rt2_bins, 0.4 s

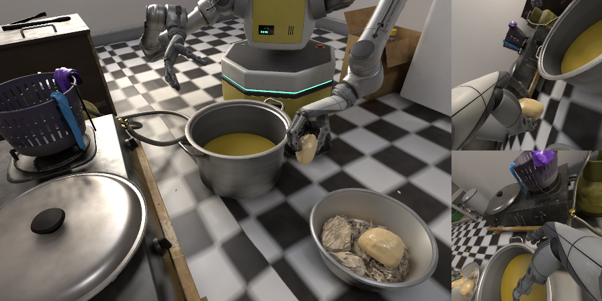R 558 -238 366, 38 78 -50, 69 -60 -41, 104, tips 9 -10 133, 25 112 135, 7 113 135, -11 113 131. L 773 160 271, 47 -9 -88, -24 94 -23, 39, tips 14 -20 134, 24 -74 136, 6 -76 136, -11 -75 132. Camera 1409 136 742, -75 -24 -61, -26 96 -5

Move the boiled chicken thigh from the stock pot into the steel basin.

0 128 128 128 128 128 128 0 128 128 128 128 128 128 128 128 128 128 128 128 170 184 105 113 126 179 196 128 128 128 128 128 128 128 128 128 128 128 128
